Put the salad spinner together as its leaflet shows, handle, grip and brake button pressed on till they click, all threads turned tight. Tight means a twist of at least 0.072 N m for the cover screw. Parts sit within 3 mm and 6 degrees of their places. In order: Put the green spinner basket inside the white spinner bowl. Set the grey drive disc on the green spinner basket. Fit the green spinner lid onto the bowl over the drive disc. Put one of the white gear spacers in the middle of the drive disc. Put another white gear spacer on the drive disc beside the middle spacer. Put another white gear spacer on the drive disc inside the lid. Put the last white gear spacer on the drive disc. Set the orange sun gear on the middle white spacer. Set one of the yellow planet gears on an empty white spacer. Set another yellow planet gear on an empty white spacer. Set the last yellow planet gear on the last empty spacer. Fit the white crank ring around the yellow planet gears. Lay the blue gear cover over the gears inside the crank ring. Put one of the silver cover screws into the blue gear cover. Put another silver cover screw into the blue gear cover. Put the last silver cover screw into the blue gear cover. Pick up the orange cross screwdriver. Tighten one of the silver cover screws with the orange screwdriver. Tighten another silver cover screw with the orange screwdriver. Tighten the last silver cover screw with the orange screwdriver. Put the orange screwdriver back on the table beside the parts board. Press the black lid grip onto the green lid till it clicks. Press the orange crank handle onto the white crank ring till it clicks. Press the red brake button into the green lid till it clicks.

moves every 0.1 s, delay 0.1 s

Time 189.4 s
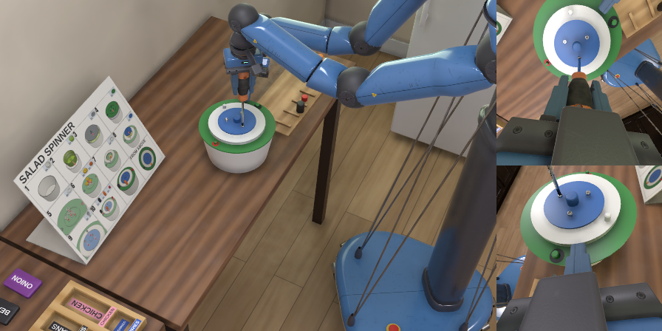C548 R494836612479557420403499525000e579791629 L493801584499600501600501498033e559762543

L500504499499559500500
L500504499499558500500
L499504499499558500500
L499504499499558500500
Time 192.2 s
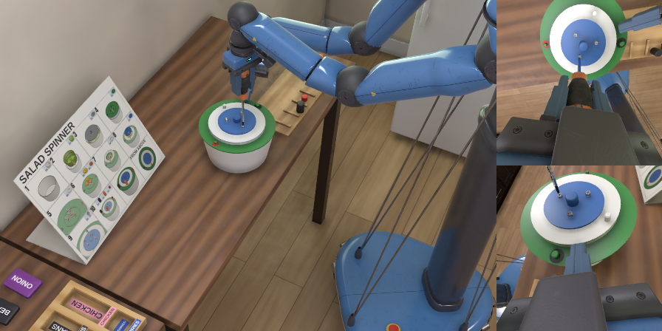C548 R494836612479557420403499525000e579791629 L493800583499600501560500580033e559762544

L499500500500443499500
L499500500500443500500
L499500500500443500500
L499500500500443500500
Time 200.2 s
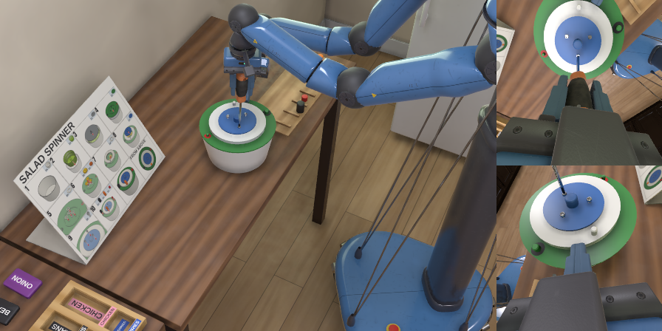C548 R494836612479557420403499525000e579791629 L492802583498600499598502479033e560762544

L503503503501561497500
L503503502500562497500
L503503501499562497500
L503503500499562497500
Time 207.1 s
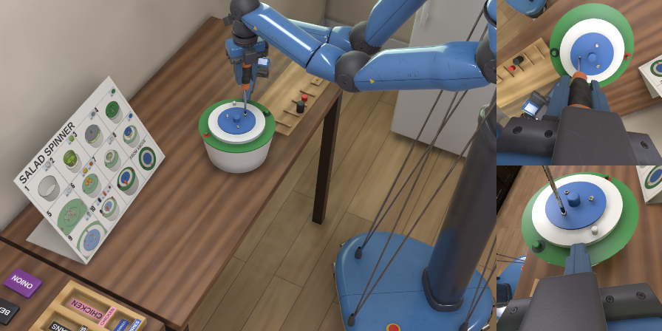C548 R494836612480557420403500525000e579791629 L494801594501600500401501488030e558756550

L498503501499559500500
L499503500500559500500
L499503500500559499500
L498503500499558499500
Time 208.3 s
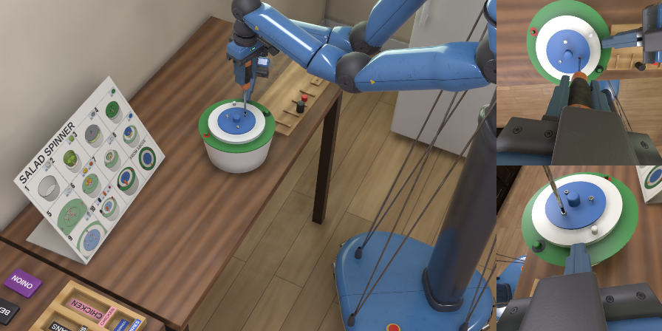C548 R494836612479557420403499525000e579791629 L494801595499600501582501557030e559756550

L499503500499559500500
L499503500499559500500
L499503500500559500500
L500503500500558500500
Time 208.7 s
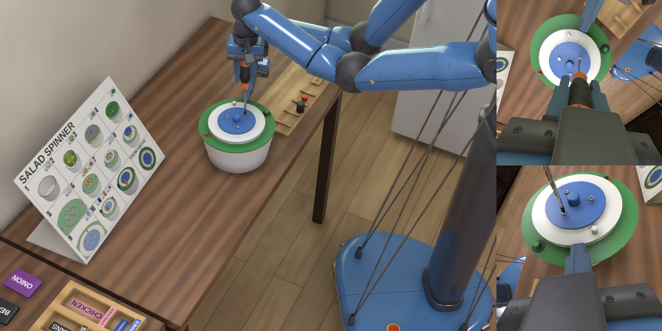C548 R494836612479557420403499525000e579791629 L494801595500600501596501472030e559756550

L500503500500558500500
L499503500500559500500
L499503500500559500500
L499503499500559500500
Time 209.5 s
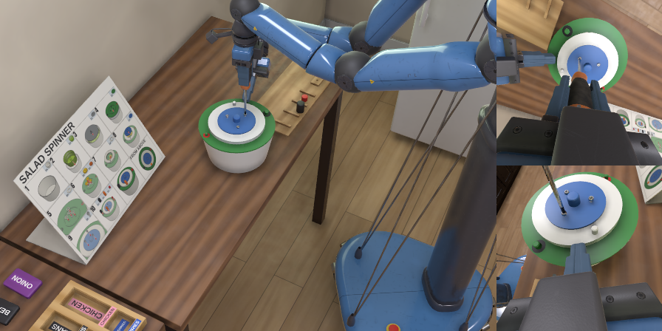C548 R494836612479557420403499525000e579791629 L495801595501600501468501405030e558756550

hold
hold
L499499501500497500500
L499496501500490500500
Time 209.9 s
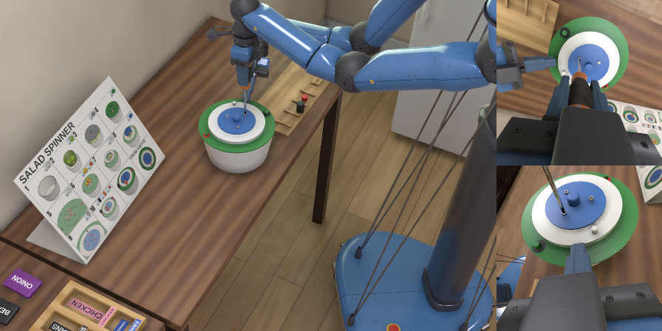C548 R494836612479557420403499525000e579791629 L495801595501600501468501405030e559756550

L499495501500472500500
L498498501500453499500
L498500500500445499500
L498500500500444500500
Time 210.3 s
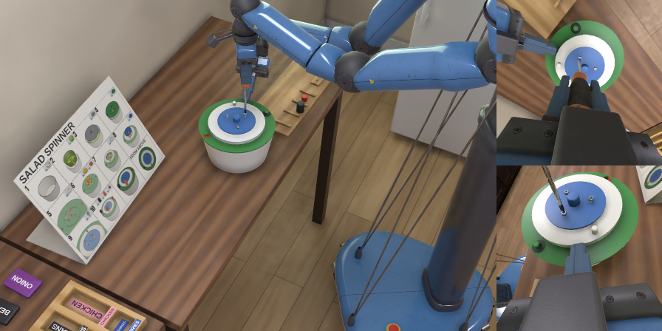C548 R494836612480557420403500525000e579791629 L495800595501600501527501404030e558756550

L499500501500443500500
L499501501500443500500
L498501501500443499500
L498500501500443499500
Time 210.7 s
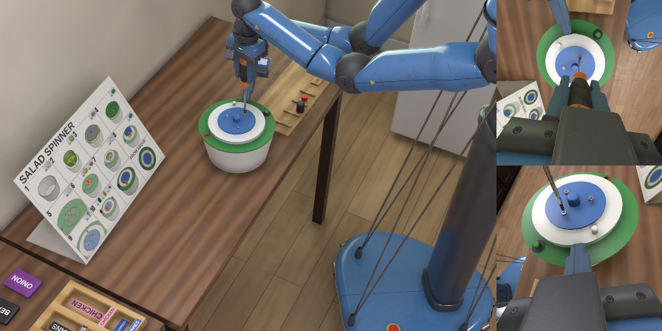C548 R494836612480557420403500525000e579791629 L494800595499600501591501459030e559756550

L498500500500443500500
L499501500500443500500
L499501500500444499500
L498500500500443499500
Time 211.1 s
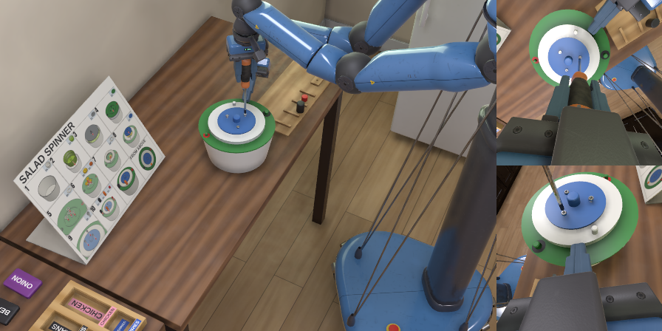C548 R494836612480557420403500525000e579791629 L494800595499600501591501542030e559756550

L498500500500443500500
L498500500500443500500
L499500500500444500500
L499500500500444500500
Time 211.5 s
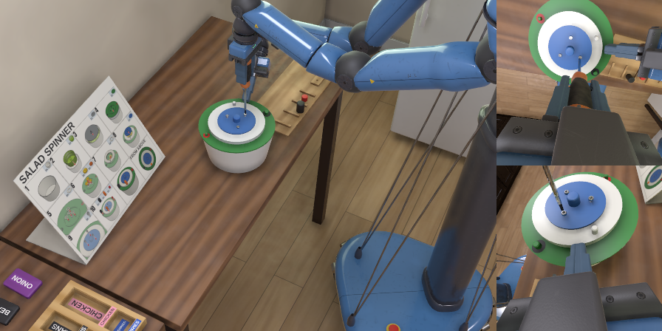C548 R494836612480557420403500525000e579791629 L494800595499600499527501596030e559756550

L499501500500443499500
L499501500500443499500
L499500500500443500500
L499500500500443500500
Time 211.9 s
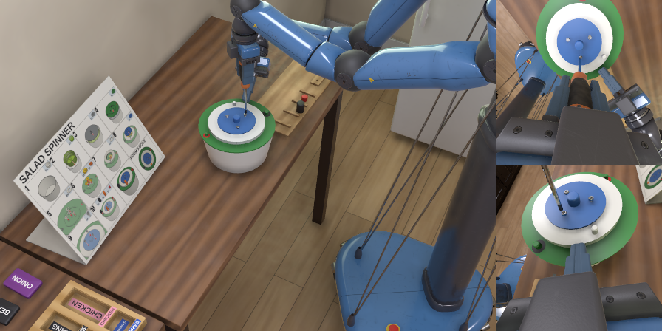C548 R494836612480557420403500525000e579791629 L494800594500600499454501589030e558755550

L499500500500443500500
L499501500500447500500
L499504501500467500500
L499508501500492500500
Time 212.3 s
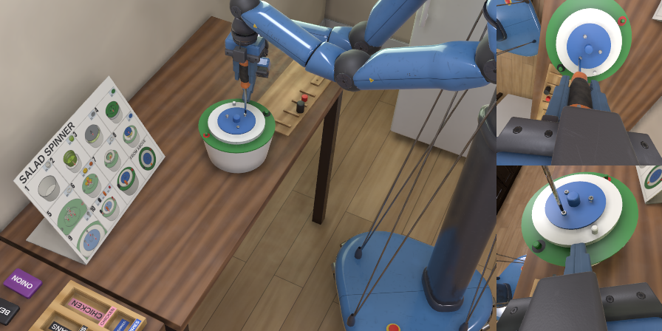C548 R494836612480557420403500525000e579791629 L494800594501600499404501527030e558755550

L499506500500522500500
L499503500500546500500
L499503500500556500500
L498503501499558499500
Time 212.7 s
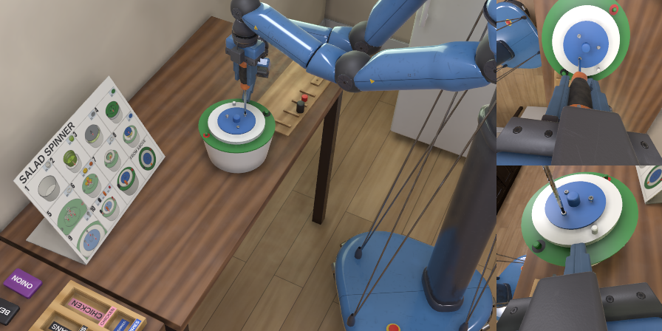C548 R494836612479557420403499525000e579791629 L494801594499600499432500573030e559756550

L498503501499559499500
L499503501500559500500
L499503500500558500500
L499503501499558500500
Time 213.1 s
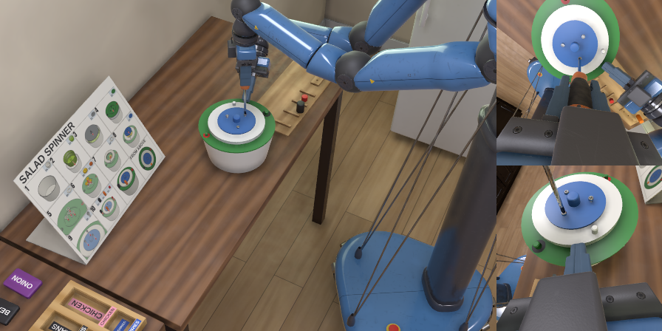C548 R494836612479557420403499525000e579791629 L494801595499600500512501599030e559756550

L499503501499559500500
L499503500499559500500
L499503500500559499500
L499503500500558499500
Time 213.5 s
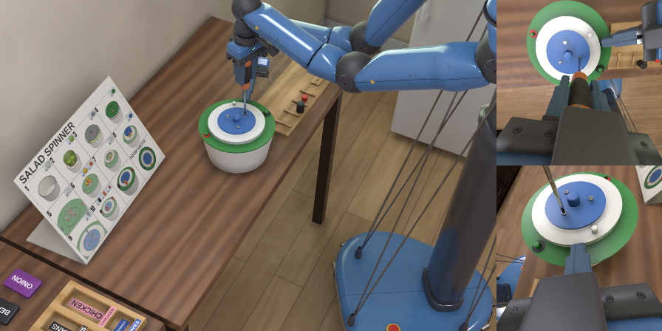C548 R494836612479557420403499525000e579791629 L494801595499600501584501554030e559756550

L500503500499558500500
L500503500499559500500
L500503500499559500500
L500503500500558500500
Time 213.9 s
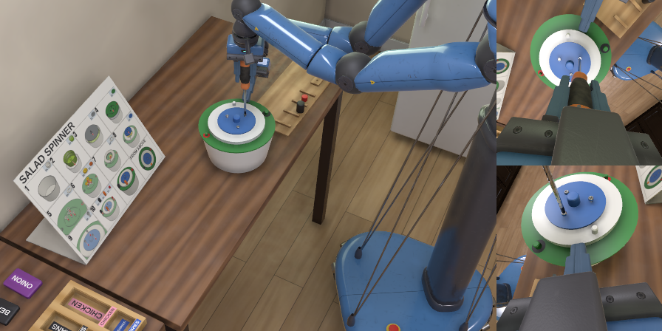C548 R494836612479557420403499525000e579791629 L494801595499600501595501470030e559757550

L499503499500558500500
L499503499500559500500
L499503500500559500500
L499503500499558500500
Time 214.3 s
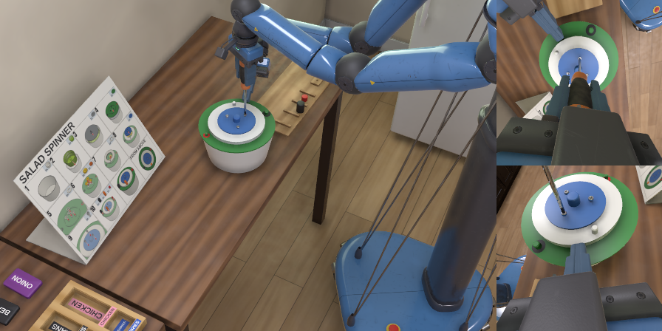C548 R494836612479557420403499525000e579791629 L495801595500600502539501408030e559756550

L499503500499558500500
L499503499500555500500
L499503499500534500500
L499503500500513500500
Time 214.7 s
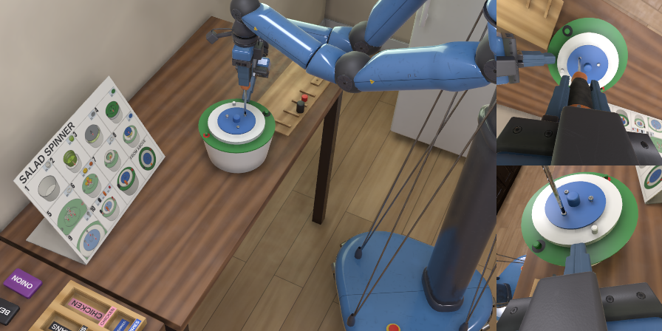C548 R494836612479557420403499525000e579791629 L495801595501600501469501405030e559756550

hold
hold
L499499500500497499500
L499496500500491499500
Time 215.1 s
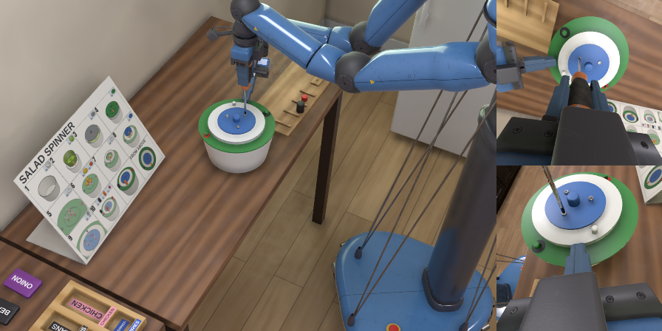C548 R494836612479557420403499525000e579791629 L495801595501600501468501405030e559756550

L499496501500472500500
L498498501500453500500
L499499501500445500500
L498500500500444500500
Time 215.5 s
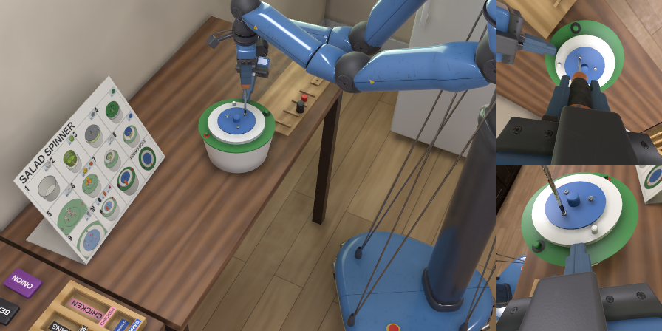C548 R494836612479557420403499525000e579791629 L495800595501600501517501402030e559756550

L498501501500444499500
L498501501500443499500
L499500501500443500500
L499500500500443500500
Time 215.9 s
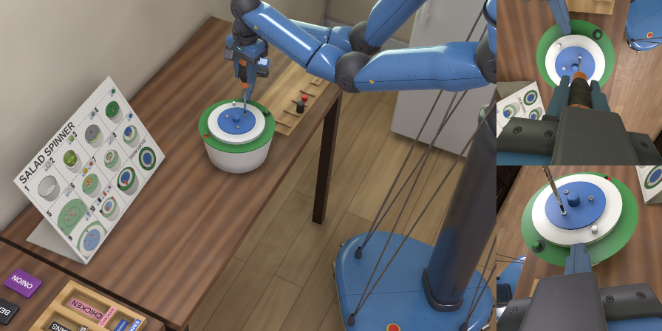C548 R494836612480557420403500525000e579791629 L494800595499600501591501458030e559756550

L499500500500443499500
L498500500500443499500
L498501500500443500500
L498501500500443500500
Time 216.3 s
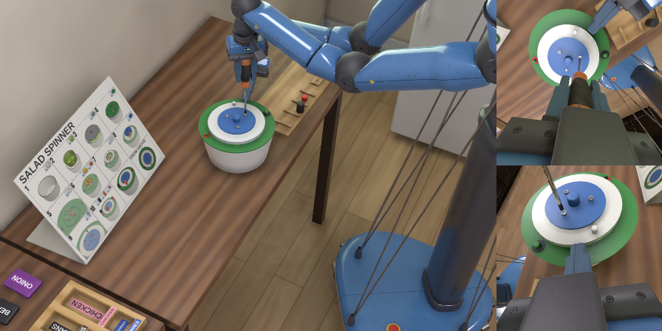C548 R494836612479557420403499525000e579791629 L494800595499600500591501542030e559756550

L499500500500443500500
L499500500500444500500
L499500500500443499500
L499500500500443499500
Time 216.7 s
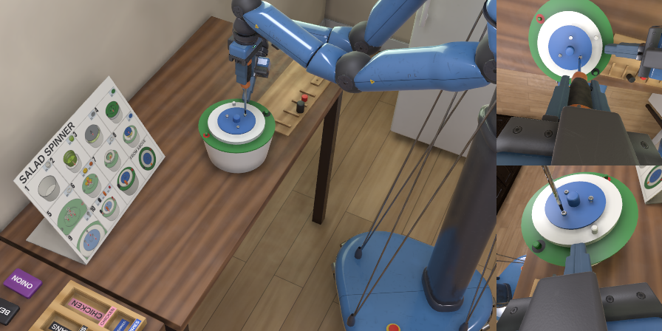C548 R494836612479557420403499525000e579791629 L494800595499600499527501596030e559756550

L498500500500443500500
L499501500500443500500
L499500500500443500500
L499500500500443500500
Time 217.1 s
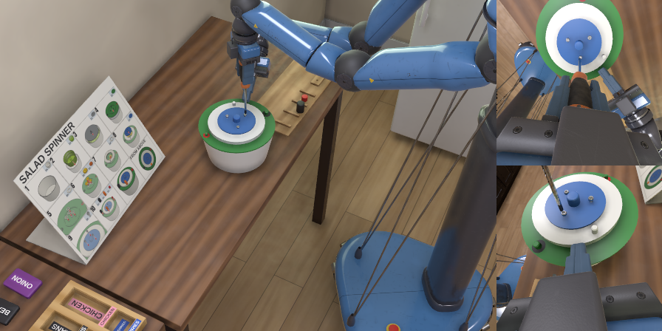C548 R494836612479557420403499525000e579791629 L494800594500600499444501583030e558755550

L499500500500443500500
L499501500500447500500
L499504501500468500500
L499508501500493500500
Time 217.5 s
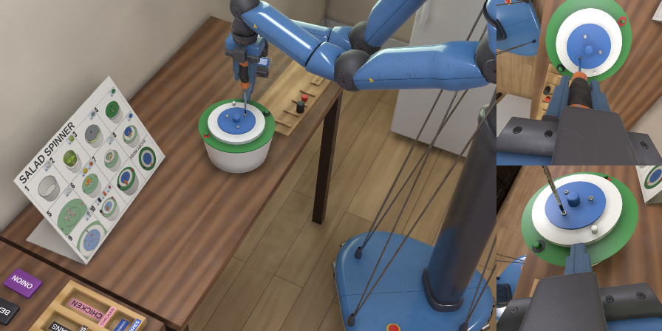C548 R494836612479557420403499525000e579791629 L494800594501600499404501527030e558755550

L499506500500522500500
L499503500500546500500
L499503500500556499500
L499503501500558499500
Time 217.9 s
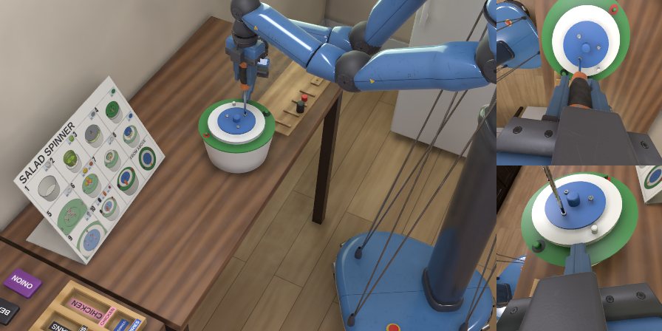C548 R494836612479557420403499525000e579791629 L494801594500600499432500573030e559756550

L499503501499559499500
L499503501499559500500
L499503500500558500500
L499503500500558499500
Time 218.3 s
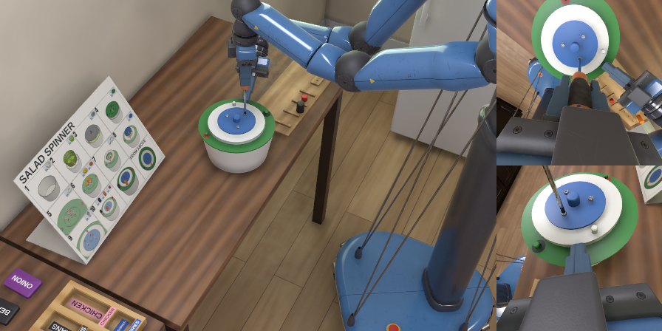C548 R494836612479557420403499525000e579791629 L494801595499600499501501600030e559756550

L499503501499559499500
L500503501499559500500
L500503500500558500500
L500503500500558500500
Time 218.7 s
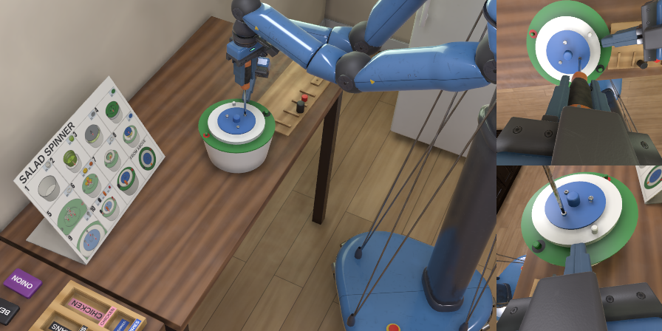C548 R494836612479557420403499525000e579791629 L494801595498600500578501563030e559756550

L500503500499559500500
L500503500499559500500
L499503500499558500500
L499503500499558500500
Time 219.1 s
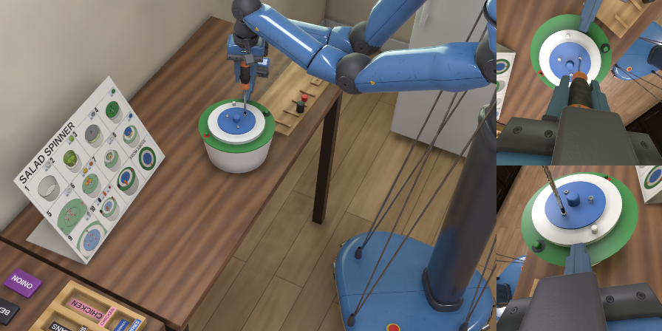C548 R494836612479557420403499525000e579791629 L494801595499600501596501471030e559757550

L499503500500559500500
L499503499500558500500
L499503499500558500500
L499503500500559500500
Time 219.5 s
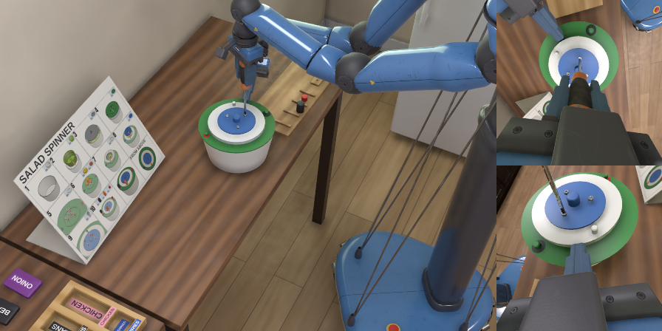C548 R494836612479557420403499525000e579791629 L495801595500600502539502408030e559756550

L499503500499559500500
L499503500500554500500
L499503499500534500500
hold
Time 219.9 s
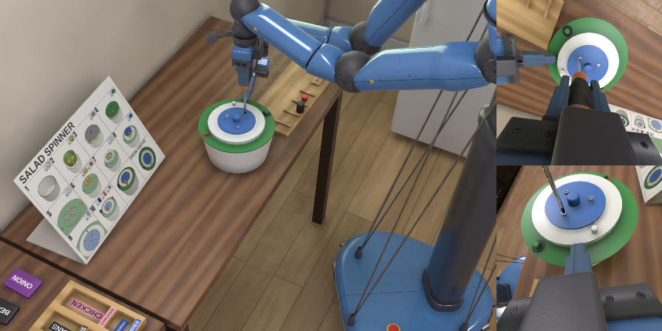C548 R494836612479557420403499525000e579791629 L495801595501600501469501405030e559756550

L499503500
hold
hold
L499499500500498500500
L499496500500491500500
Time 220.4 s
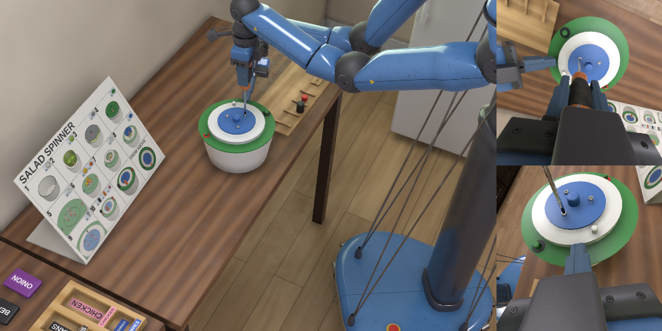C548 R494836612479557420403499525000e579791629 L495801595501600501468501405030e559756550

L499495501500472499500
L499498501500454499500
L498500501500445500500
L498500501500444500500
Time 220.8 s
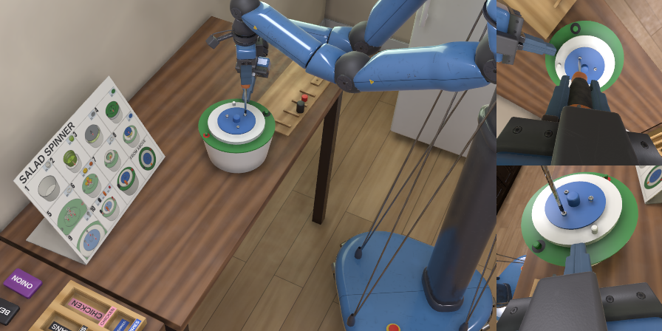C548 R494836612479557420403499525000e579791629 L495800595501600502528501404030e559756550

L499500501500443500500
L499501500500443500500
L499501500500443499500
L498500501500443499500
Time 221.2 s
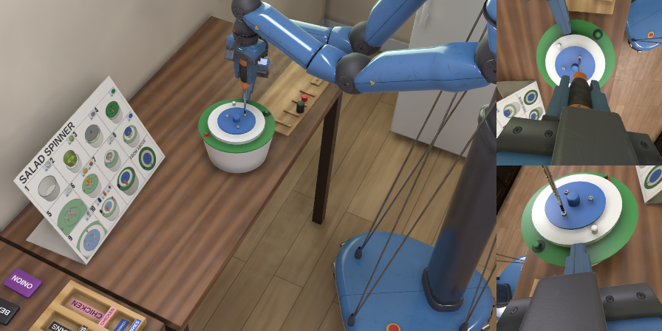C548 R494836612479557420403499525000e579791629 L495800595499600501591501459030e559757550

L498500501500443499500
L498500500500444500500
L498500500500444500500
L499501500500443499500
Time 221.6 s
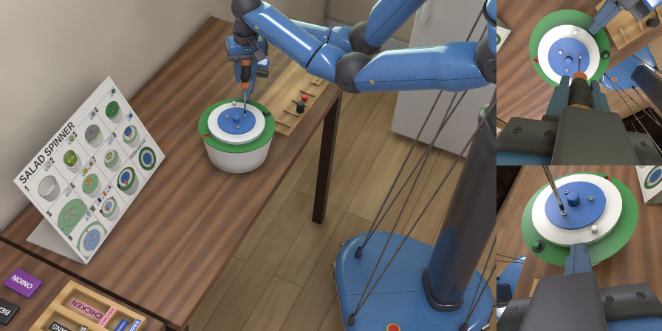C548 R494836612479557420403499525000e579791629 L494800595499600501591501542030e559756550

L499501500500443499500
L499500500500443500500
L499500500500443500500
L499500500500443500500
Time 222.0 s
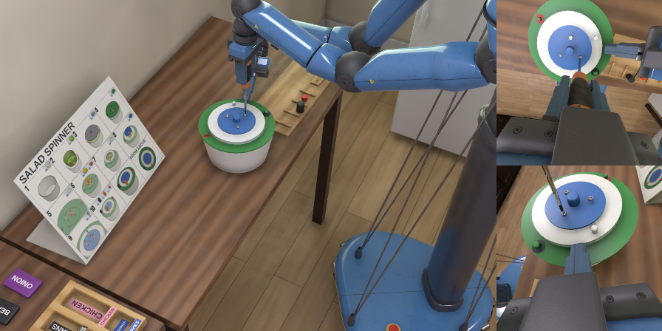C548 R494836612479557420403499525000e579791629 L494800595499600500527501596030e559756550

L499500500500443500500
L499500500500443500500
L499500500500443499500
L499500500500443499500
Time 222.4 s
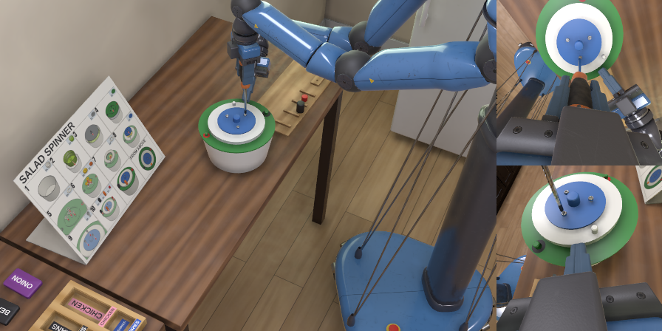C548 R494836612479557420403499525000e579791629 L494800595500600499445501583030e558755550

L499500500500443500500
L499501500500447500500
L499505500500467500500
L499508500500493500500
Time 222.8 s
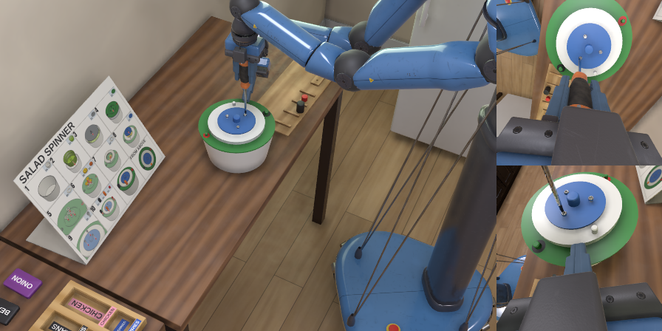C548 R494836612479557420403499525000e579791629 L494801594501600499404501527030e558755550

L499506501500523500500
L499503501500546500500
L499503501500556500500
L499503501500558499500
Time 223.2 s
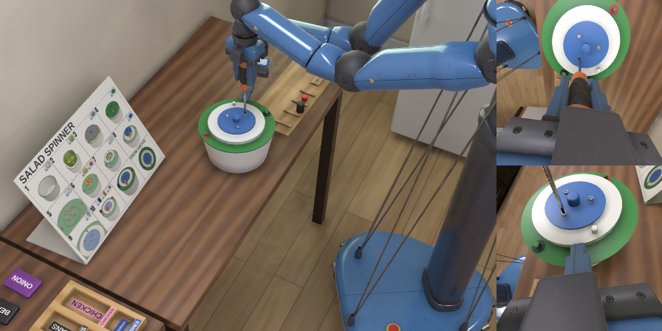C548 R494836612479557420403499525000e579791629 L494801594500600499432500573030e559756550

L499503501500559499500
L499503501500559500500
L499503501500559500500
L499503501499558499500
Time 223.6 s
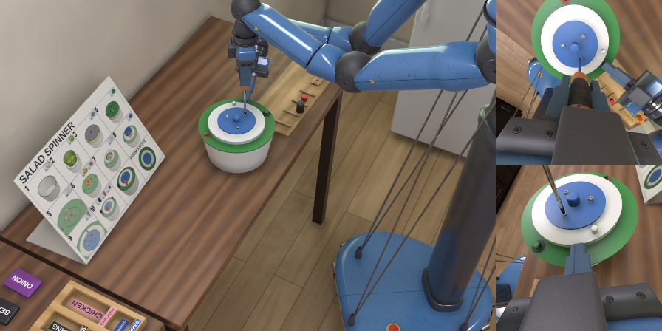C548 R494836612479557420403499525000e579791629 L494801595499600500502501600030e559756550

L500503501499558499500
L500503500500558500500
L500503500500559500500
L500503500499559500500
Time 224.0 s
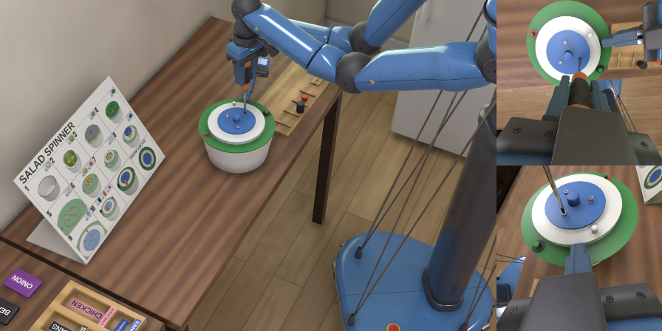C548 R494836612479557420403499525000e579791629 L494802595498600501584501554030e559757550

L500503500499559500500
L500503500499558499500
L500503500499558499500
L500503500499558500500
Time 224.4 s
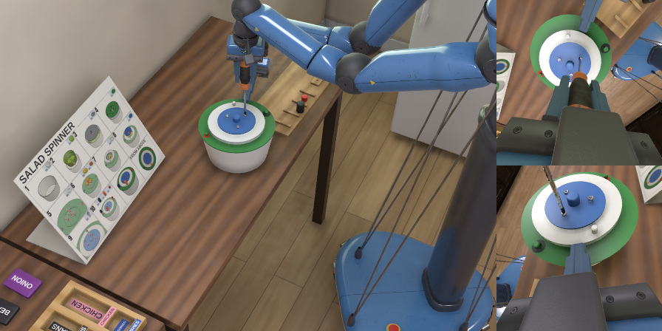C548 R494836612479557420403499525000e579791629 L494802595499600501596501471030e559757550

L500503499500558500500
L500503499500559500500
L499503499499559500500
L499503500499558500500
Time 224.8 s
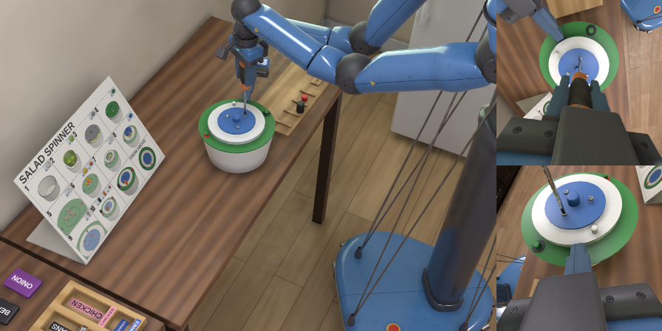C548 R494836612479557420403499525000e579791629 L495802595500600502539502408030e559757550

L499503500499558500500
L499503499500555500500
L499503499500534500500
L499503500500512500500
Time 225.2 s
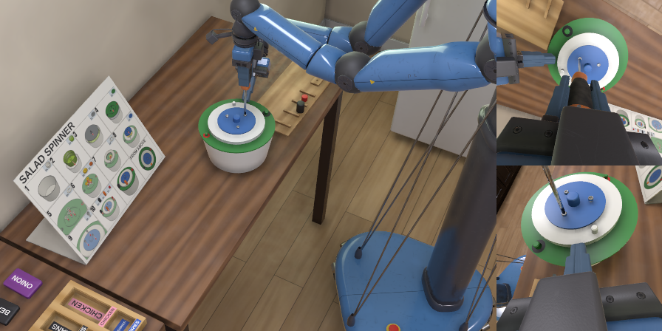C548 R494836612479557420403499525000e579791629 L495802595501600501469501405030e559756550

hold
hold
L499499500500498500500
L499496500500491500500
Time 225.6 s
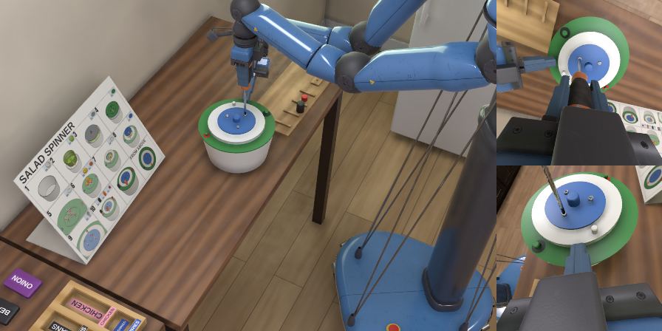C548 R494836612479557420403499525000e579791629 L495802595501600501467501405030e559756550

L498496501500472499500
L498498501500454499500
L499499501500446500500
L499500501500443500500
